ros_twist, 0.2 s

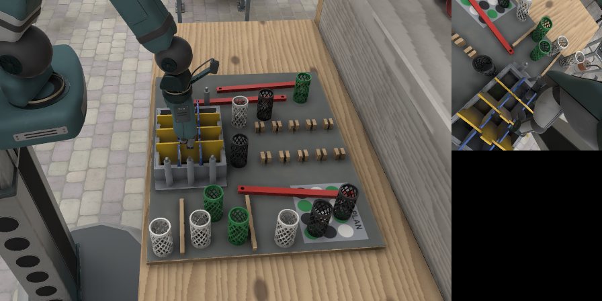R 384 -111 139, 10 59 -80, -10 -79 -60, 20, tips 17 18 109, 18 63 108, 7 43 74. Base. Camera 265 -867 843, 19 67 -71, 97 -26 2

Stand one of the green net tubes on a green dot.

twist: {linear: {x: -0.002, y: -0.001, z: 0.138}, angular: {x: 0.00, y: 0.00, z: 0.00}}
gripper: {position: 0.016}
thumb: {thumb_x: 0.004, thumb_y: 0.044, thumb_z: -0.002}
index: {index_x: 0.000, index_y: 0.000, index_z: 0.000}
middle: {middle_x: 0.000, middle_y: 0.000, middle_z: 0.000}
cmd_vel: {linear: {x: 0.000, y: 0.000}, angular: {z: 0.00}}
